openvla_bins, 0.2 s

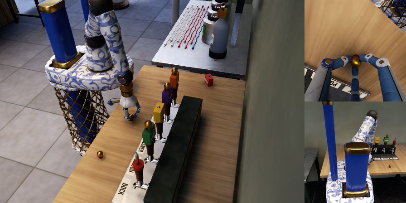R -114 77 1310, 4 76 65, 26 -64 73, 24, tips 0 -18 146, 18 10 146, -18 10 146. Base. Camera 941, -4 -75 -66

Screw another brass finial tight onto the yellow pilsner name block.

128 122 123 128 128 128 16 128 128 128 128 128 128 128 128 128 128 128 128
